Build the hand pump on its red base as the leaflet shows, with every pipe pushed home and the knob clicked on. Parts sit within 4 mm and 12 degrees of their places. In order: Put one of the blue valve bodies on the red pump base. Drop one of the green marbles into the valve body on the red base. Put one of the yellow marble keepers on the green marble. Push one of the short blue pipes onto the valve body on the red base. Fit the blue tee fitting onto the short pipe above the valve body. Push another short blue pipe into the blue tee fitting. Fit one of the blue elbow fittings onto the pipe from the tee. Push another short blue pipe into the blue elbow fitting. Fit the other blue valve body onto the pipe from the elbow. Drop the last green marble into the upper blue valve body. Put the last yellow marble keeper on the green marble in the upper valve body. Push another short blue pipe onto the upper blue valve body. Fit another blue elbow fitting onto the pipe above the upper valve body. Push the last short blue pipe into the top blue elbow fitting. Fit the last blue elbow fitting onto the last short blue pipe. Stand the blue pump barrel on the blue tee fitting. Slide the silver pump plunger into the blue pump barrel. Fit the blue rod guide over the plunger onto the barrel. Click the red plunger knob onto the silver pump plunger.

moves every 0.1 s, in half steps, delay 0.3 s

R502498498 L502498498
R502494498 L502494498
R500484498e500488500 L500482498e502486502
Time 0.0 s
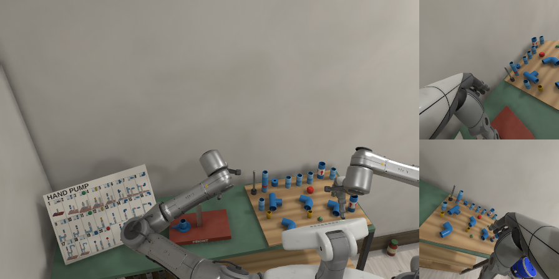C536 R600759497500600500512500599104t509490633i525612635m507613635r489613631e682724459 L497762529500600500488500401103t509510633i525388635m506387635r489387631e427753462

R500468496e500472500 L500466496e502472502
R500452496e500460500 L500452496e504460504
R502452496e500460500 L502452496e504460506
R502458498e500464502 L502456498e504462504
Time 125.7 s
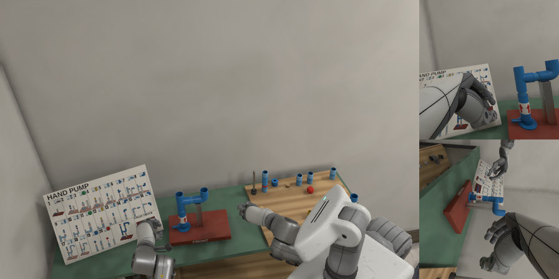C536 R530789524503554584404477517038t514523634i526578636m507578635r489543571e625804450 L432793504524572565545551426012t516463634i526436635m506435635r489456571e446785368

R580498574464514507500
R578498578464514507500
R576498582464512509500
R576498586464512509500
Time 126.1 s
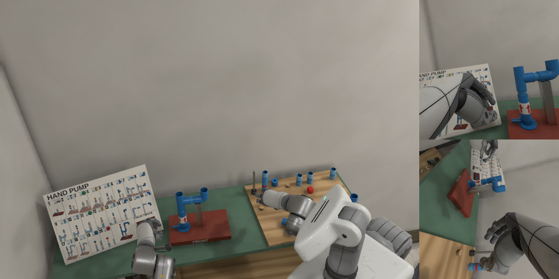C536 R546791536506572569407479530038t514523634i526578636m507578635r489543571e634798458 L432793504524572565545551426012t516463634i526436635m506435635r489456571e446785368

R574496590464512509500
R571496592464512507500
R569498594466512507500
R565500596470512507500
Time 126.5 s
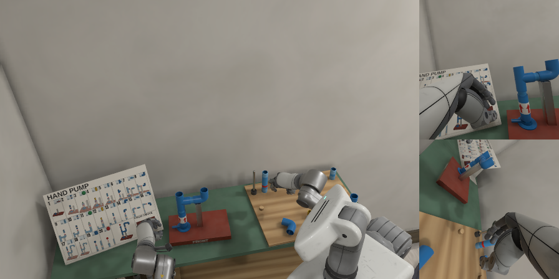C536 R564792555506590543412484545038t514523634i526578636m507578635r489543571e642785473 L432793504524573565545551426012t516463634i526436635m506435635r489456571e446785368

R563504596472510507500
R559512596474510505500
R552526589478508505500
R540538575482506504500
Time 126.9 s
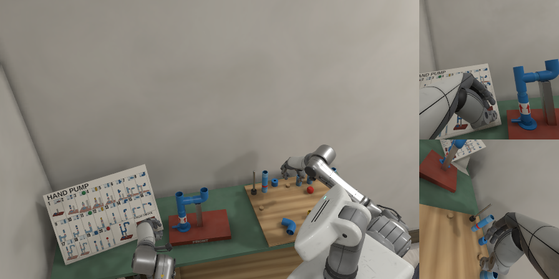C536 R576793573504598522416492554038t514523634i526578636m507578635r489543571e643775483 L432793504524573565545551426012t516463634i526436635m506435635r489456571e446785368

R523542547488504502500
R510536518496504500500
R502524502500502498500
R502512498
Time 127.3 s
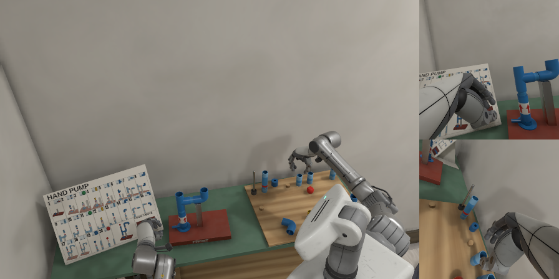C536 R588800593500600501420499559038t514523634i526578636m507578635r489543571e633763497 L432793505524573564545551426012t516463634i526436635m506435635r489456571e446785368

hold
R498500496
hold
hold
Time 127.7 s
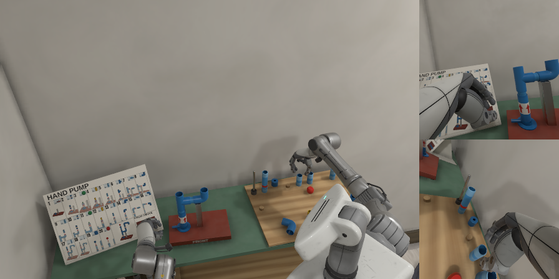C536 R589804594500600500420500560038t514523634i526578636m507578635r489543571e632763497 L432793504524573565545551426012t516463634i526436635m506435635r489456571e446785367

hold
hold
R498496496
R496496496
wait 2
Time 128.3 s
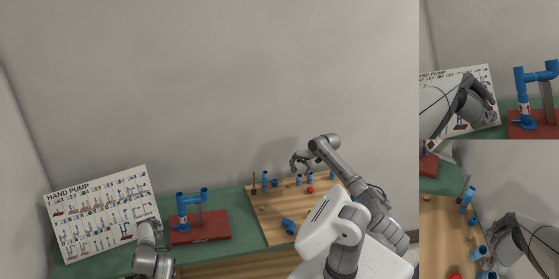C536 R588805594501600500420500560038t514523634i526578636m507578635r489543571e632763497 L432793504524573565545551426012t516463634i526436635m506435635r489456571e446785367

hold
Re502490506
R498496498e524470509
Re540452511
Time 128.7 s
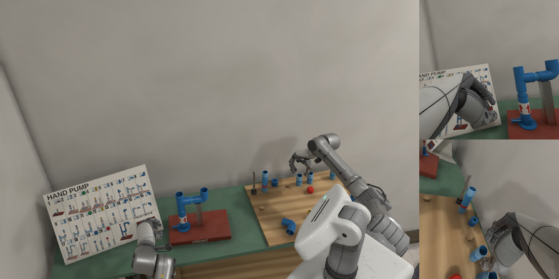C536 R588804594501600500420500560038t514523634i526578636m507578635r489543571e632764497 L432793504524573565545551426012t516463634i526436635m506435635r489456571e446785368

Re540442513
Re534438515
R500496496500500502500e528436515
Re522436515
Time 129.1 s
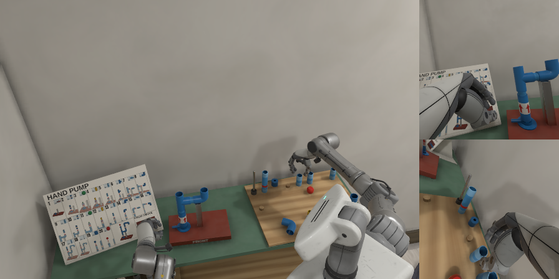C536 R588805594501600500420501560038t514523634i526578636m507578635r489543571e640755498 L432793504524573565545551426012t516463634i526436635m506435635r489456571e446785367

Re514436516
Re506438516
Re500442516
Re494444516
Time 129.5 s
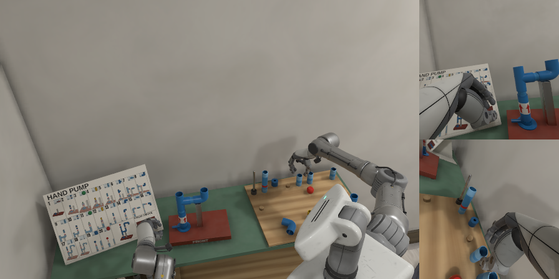C536 R587805594501600500420501560038t514523634i526578636m507578635r489543571e645741501 L432793504524573565545551426012t516463634i526436635m506435635r489456571e446785367

Re490448516
Re486450516
Re482454515
R500494498e480460513
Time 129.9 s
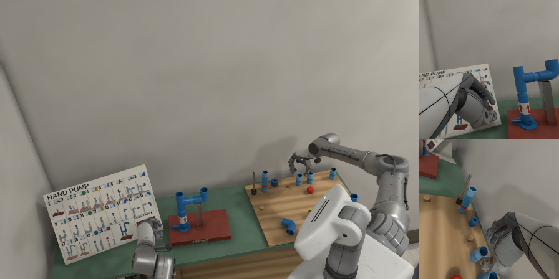C536 R588805594501600500420500560038t514523634i526578636m507578635r489543571e646732503 L432793504524573565545551426012t516463634i526436635m506435635r489456571e446785367

hold
R500496496
hold
hold
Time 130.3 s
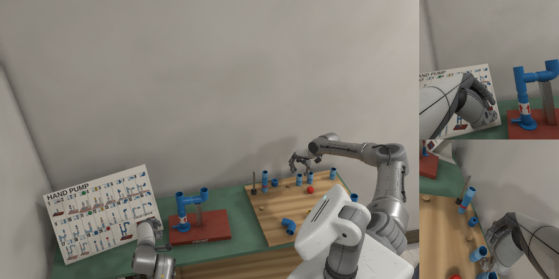C536 R588804594500600500420500560038t514523634i526578636m507578635r489543571e643720506 L432793504524573565545551426012t516463634i526436635m506435635r489456571e446785367

R498500496
R498512496
R498524494
R498530494
R500530496500500502500
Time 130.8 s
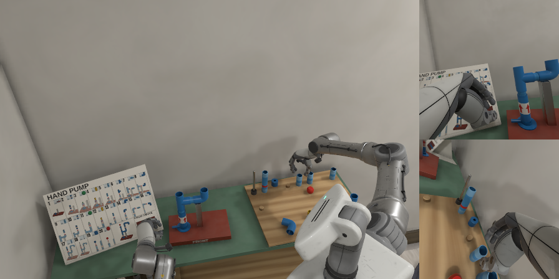C536 R588805594500600500420500560038t514523634i526578636m507578635r489543571e643721506 L432793504524573565545551426012t516463634i526436635m506435635r489456571e446785367

R500520498
R500508498500500500500
hold
R500496496
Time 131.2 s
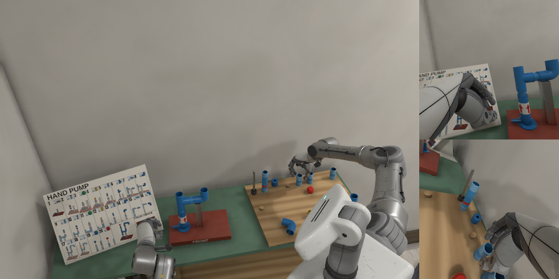C536 R588811593500600500420500560038t514523634i526578636m507578635r489543571e642725507 L432793504524573564545551426012t516463634i526436635m506435635r489456571e446785367

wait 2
Rt500502500i500497500m500498500
Rt501505500i500494500m500495500
Rm500495500
Rt501504500i500494500m500495500
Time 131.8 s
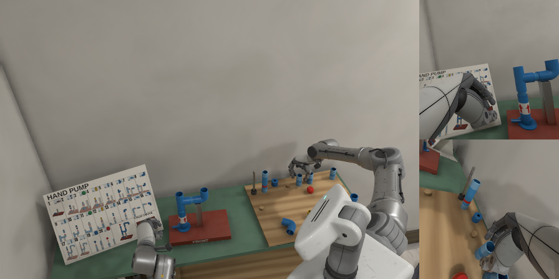C536 R588812594500600500420500560038t514523634i526578636m507578635r489543571e642726507 L432793504524573565545551426012t516463634i526436635m506435635r489456571e446785367

Rt501504500i500494500m500495500
Ri500494500m500495500
Rt501504500i500494500m500495500
Rt500499500i500494500m500495500
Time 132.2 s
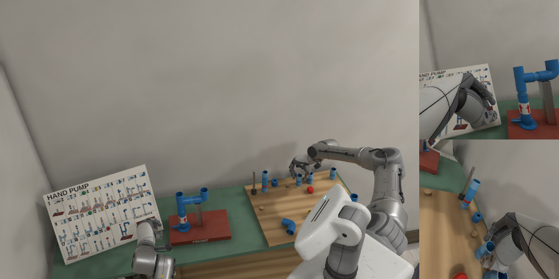C536 R588812594500600500420500560027t515528634i526571636m507572635r489543571e642726507 L432793504524573565545551426012t516463634i526436635m506435635r489456571e446785367

Rt500504499i499497499m500498499
Rt501513497i498494498m500495498r500500498
Rt502523493i498492496m500493496r500500497
Rt502524492i498490496m499491496r500500497
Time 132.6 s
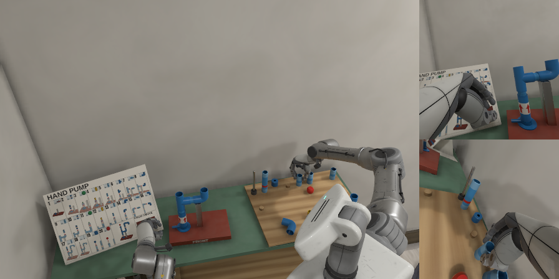C536 R588812594500600500420500560021t515529634i526566636m507567636r489543571e642726507 L432793504524573565545551426012t516463634i526436635m506435635r489456571e446785367

R498494496t502523493i498487496m499489496r500500497
R498484496t502522493i498487496r500500497
R500472498t502521493r500500497
R500464496t502522493m500489495r500500497
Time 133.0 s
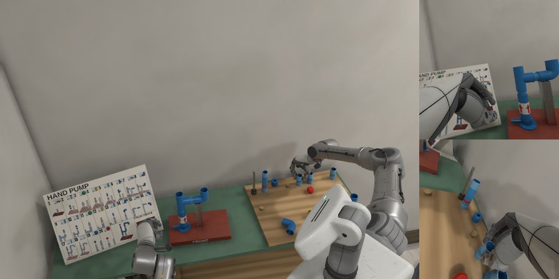C536 R588812594500600500420500560018t516532634i526566635m507568635r489543569e642726507 L432793504524573565545551426012t516463634i526436635m506435635r489456571e446785367

R494460494t502522493r500501497
R482452488t502522493r500501497
R465444479t502522493r500501497
R443436466t501522493r500501498e502458502
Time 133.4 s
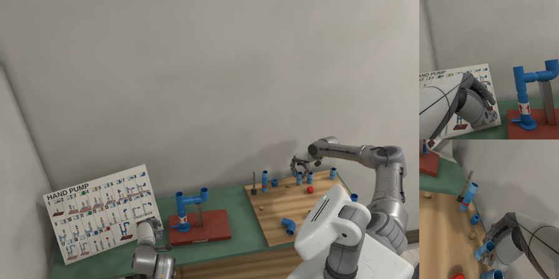C536 R588807593500600500420500560018t516532634i526566636m506567635r489543565e644722506 L432793504524573565545551426012t516463634i526436635m506435635r489456571e446785367

R425432458t501522493e496454502
R415436454t501522493r500502499
R411440452t501522493
R411446450500494500500t501522493
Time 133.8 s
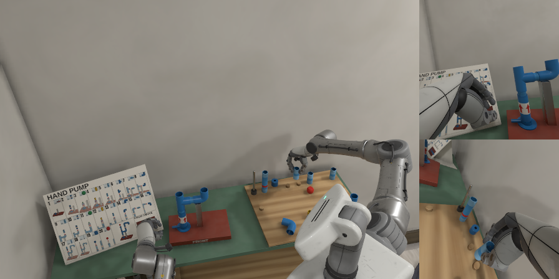C536 R579796589500600500420500560018t516532634i526566636m506567635r489545561e645713506 L432793504524573565545551426012t516463634i526436635m506435635r489456571e445786367

R409444449500488500500t501522493
R407446449498484502500t501522493
R407448447498480502500t501522493
R407450447500478500500t501522493e455492519
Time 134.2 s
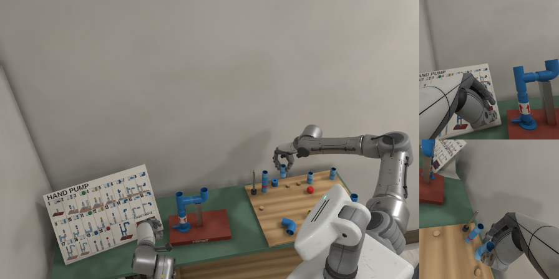C536 R563785580500600500419500559018t516532634i526566636m506567635r489547560e644709506 L432793504524573564545551426012t516463634i526436635m506435635r489456571e446785367

R407452447500476500500t501522493e447486521
R405452447500472500500t501522493
R405452449500472500500t501522493
R407454449498472502500t501522493
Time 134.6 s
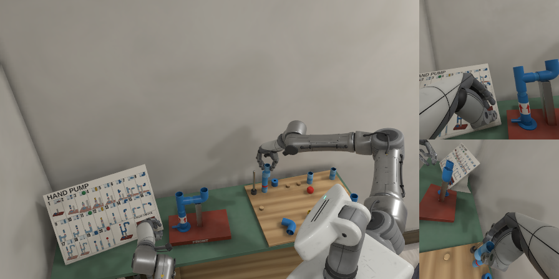C536 R541773569500600500411500546018t516532634i526566636m506567635r489547560e635706510 L432793504524573565545551426012t516463634i526436635m506435635r489456571e446785368

R407456447498472502500t501522493
R405456447500472500500t501522493
R405458445500472500500t501522493e422494514
R403460445500474502500t501522493e416492512
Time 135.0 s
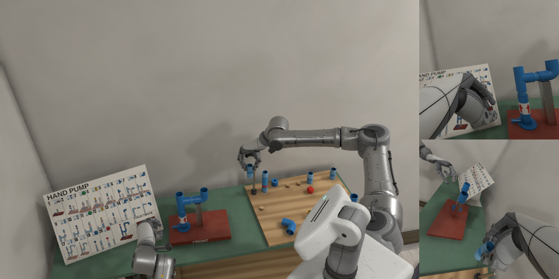C536 R524765559500600500404500529018t516532634i526566636m506567635r489547560e626705513 L432793504524573565545551426012t516463634i526436635m506435635r489456571e446785368

R403462447500474502500t501522493e414496508
R403466447500476500500t501522493e404498505
R405472447500480500500t500522493e404500501
R415488450500484500500t500522493e412504498
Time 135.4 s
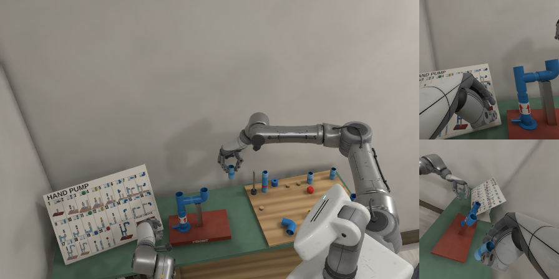C536 R501756547500600499400500507018t516532634i526566636m506567635r489547560e606703516 L432793504524573565545551426012t516463634i526436635m506435635r489456571e446786367

R429500458500486502500t500522493
R457514475t500522493
R482518488502496502500t500522493
R500514496t500522493
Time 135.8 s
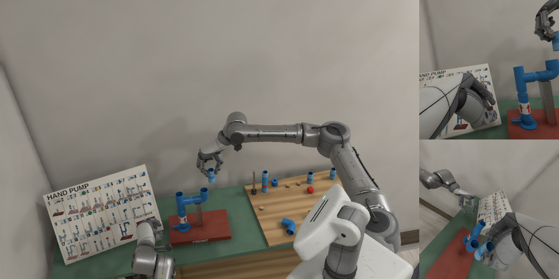C536 R484752538500600499400500494018t516532634i526566636m506567635r489547560e593702516 L432793504524573565545551426012t516463634i526436635m506435635r489456571e446785367

R504506498t500522493
R502502498t500522493
Rt500522493
Rt500522493
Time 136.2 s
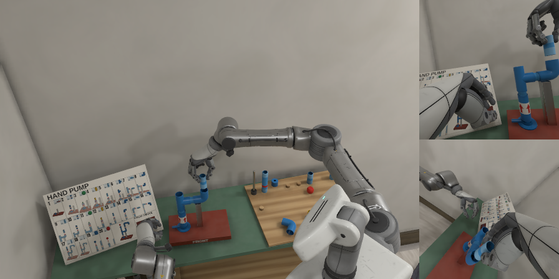C536 R478755534500600499401500490018t516532634i526566636m506567635r489547560e587705515 L432793504524572565545551426012t516463634i526436635m506435635r489456571e446786367

Rt500522493
Rt500522493
Rt500522493
Rt500522493
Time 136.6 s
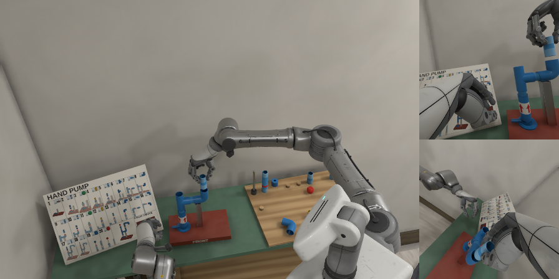C536 R478755534499600499401499490018t516532634i526566636m506567635r489547560e587705515 L432793504524572565545551426012t516463634i526436635m506435635r489456571e446786367

Rt500522493
R504498498t500522493
Rt500522493
Rt500522493
Rt500522493
Rt499522493
Rt499522493m500490496
R502500498498500500500t499522493
R502504498t499522493
R502506498496500500500t499522493
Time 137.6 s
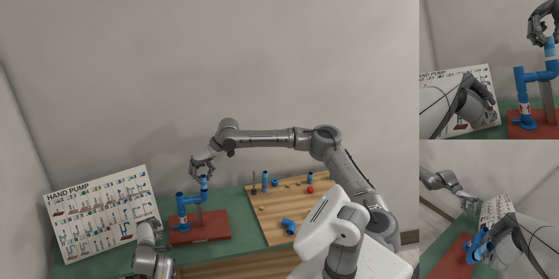C536 R478755535499600499401499490018t516532634i526566636m506567635r489547560e588705515 L432793504524572565545551426012t516463634i526436635m506435635r489456571e446786367

R502506498t499522493
R500508496498500502500t499522493
R500512496t499522493
R502516496t499522493
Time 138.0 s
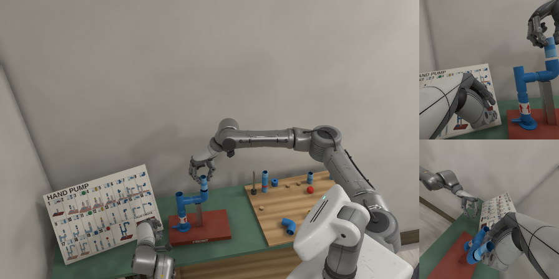C536 R478757535500600497401499490018t516532634i526566636m507567635r489547560e588706515 L432793504524572565545551426012t516463634i526436635m506435635r489456571e446786367

R502516496t499522493
R502516496t499522493
R500516494502500498500t499522493
R500516494t499522493
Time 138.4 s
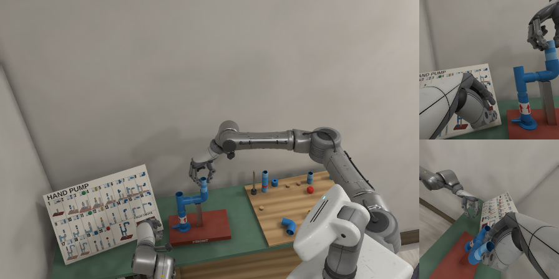C536 R478760534499600497401498490018t516532634i526566636m507567635r489547560e588708515 L432793504524572565545551426012t516463634i526436635m506435635r489456571e446786367

R500516494t499522493
R502516494502500500500t499522493
R502516496t499522493
R502512498t499522493
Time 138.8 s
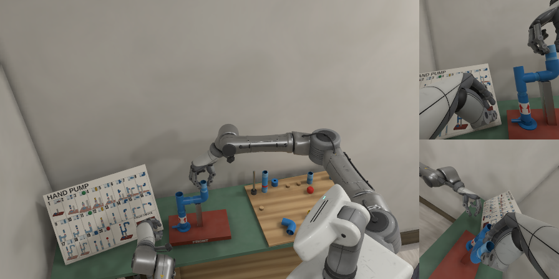C536 R478763534499600497401499490018t515532634i526565636m507567635r489547560e587710515 L432793504524572565545551426012t516463634i526436635m506435635r489456571e446785367

R500508498t499522493
Rt499522493
R502508498t499522493
Rt499522493
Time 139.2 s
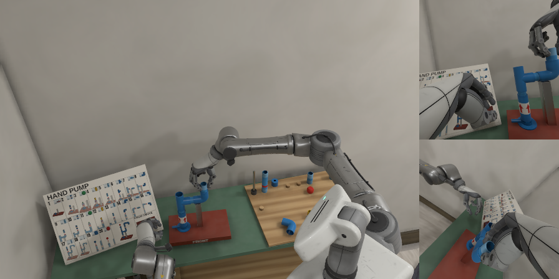C536 R478765533499600498401499490018t515531634i526565635m507567635r489547560e588711515 L432793504524572565545551426012t516463634i526436635m506435635r489456571e446785368

Rt499522493
Rt499522493
R500506496t499522493
R500502496500500498500t499522493
R500500496t499511497i499494498m500495498
Rt500501500i500499500m500499500
Rt500499500i500501500m500501500
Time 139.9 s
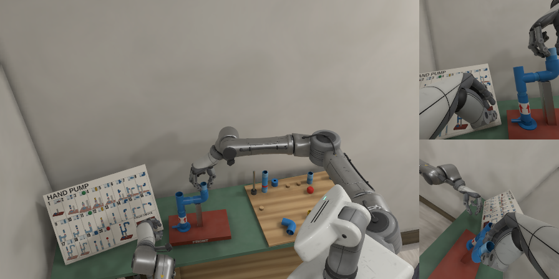C536 R478765533500600498401499490018t515531634i526565635m507567635r489547560e587710515 L432793504524572565545551426012t516463634i526436635m506435635r489456571e446785368

hold
Ri500502500m500502500
Rt500500499
Rt499496500i500505500m500506500
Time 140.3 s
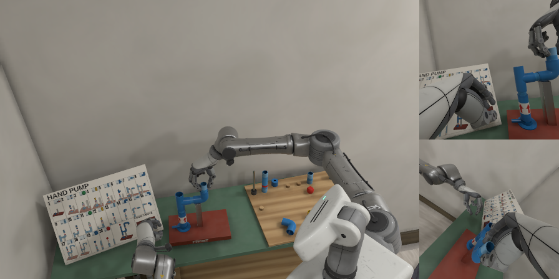C536 R478765533500600498401500490021t515529634i526566636m507567635r489547560e587710515 L432793504524572565545551426012t516463634i526436635m506435635r489456571e446786368

Rt499495500i500508500m500506500r500498505
Rr500497507
Rt500499500r500497507
R502488498t500499500i500503500m500502500r500499506 L502490496
R502470498t499496500i499505500m500506500r500500504e494480498 L500474490502502498500
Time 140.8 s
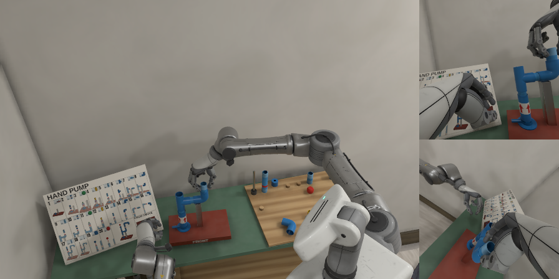C536 R478765533500600498401500490029t515526634i526571636m507573635r489546561e587710515 L432793504524572565545551426012t516463634i526436635m506435635r489456571e446786367

R506452496t499494500i499507500m500508500r500500503 L504452488504506498500
R512440492500498500500t499495500 L510432494506510498500e460458497
R534436487500494500500 L520416505510516498500
R567438480500492498500 L526408513512518496500
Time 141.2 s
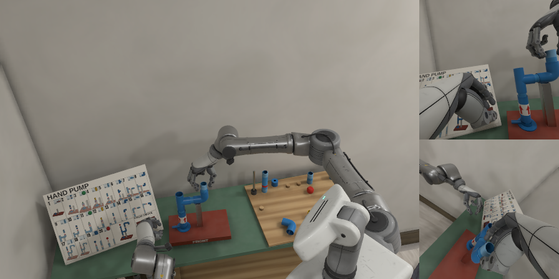C536 R478761533500600498401500490039t514522634i526578636m507578635r489544570e588707515 L432790503525572565544551426012t516463634i526436635m506435635r489456571e443784366

R591446474500490500500 L530408517512520496500
R605458473500488500500 L531408523512520496500
R611472475500488500500 L535414525512520496500
R613484477498486498500 L535424529510516496500
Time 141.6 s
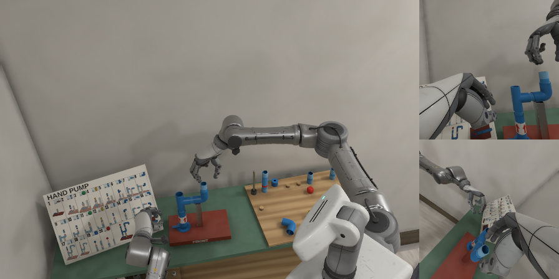C536 R487749530500600499401500486047t513519634i525582636m507583635r489543571e600700516 L436773505534566567537556426012t516463634i526436635m506435635r489456571e434773368

R615492479498486498500 L531444529506512498500
R617496483498484498500e591490476 L527470527504508498500
R616500487498484498500e589486470 L519488519
R616504489498484498500
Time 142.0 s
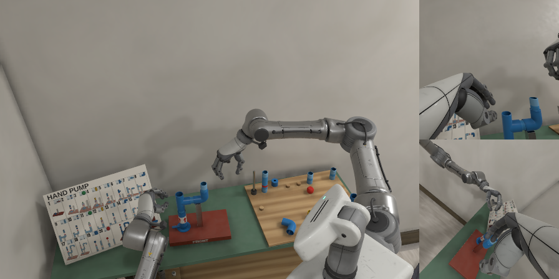C536 R510743526500600500403500476047t513519634i525582636m507583635r489543571e622697513 L443756511544560567529561426012t516463634i526436635m506435635r489456571e428762374

R616510491498484498500
R614512495498482498500
R614516499498482498500
R614520503498482498500
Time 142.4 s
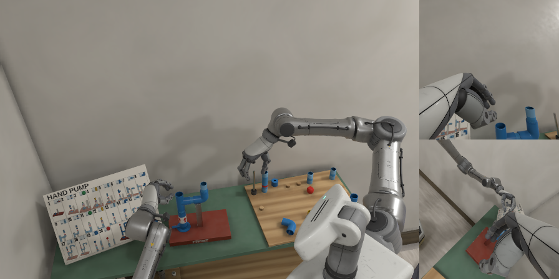C536 R534744524500600500406500466047t513519634i525582636m507583635r489543571e642695505 L447753515546560566527561426012t516463634i526436635m506435635r489456571e429761377

R614522507498482498500
R612526509498482498500
R610528511500482498500
R610532513500482498500
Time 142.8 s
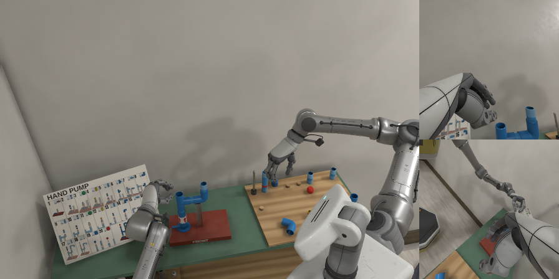C536 R558748524500600500411500454047t513519634i525582636m507583635r489543571e657692496 L447753515546559566528561426012t516463634i526436635m506435635r489456571e429761377

R610534517500482498500
R607538521500484498500
R605542525500484498500
R603544527500484498500
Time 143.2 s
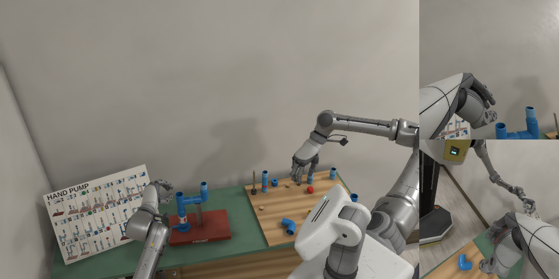C536 R581754527499600500418500443047t513519634i525582636m507583635r489543571e666690488 L447753515546559566528561426012t516463634i526436635m506435635r489456571e429761377

R601546529500484498500
R599550531500484498500
R595556533500484498500e490520518
R591560535500486498500
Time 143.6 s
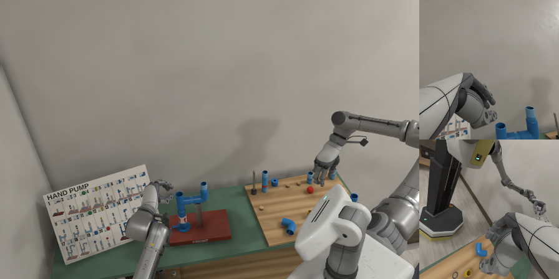C536 R603763533499600500425500434047t513519634i525582636m507583635r489543571e668690485 L447754515545559566528561426012t516463634i526436635m506435635r489456571e429761377

R587564536500486498500
R583572536502488498500
R573576536502490498500
R559580532502490498500
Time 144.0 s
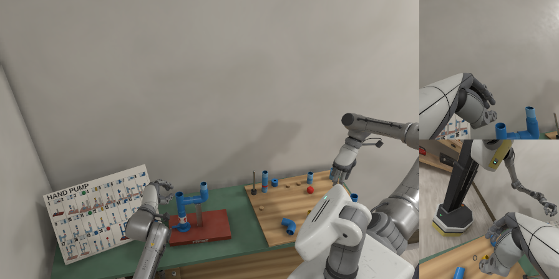C536 R622775541499600500432499426047t513519634i525582636m507583635r489543571e666695489 L447754515545560566528561426012t516463634i526436635m506435635r489456571e429761377

R541574521502492496500
R522558509502494496500
R508538500
R502518498
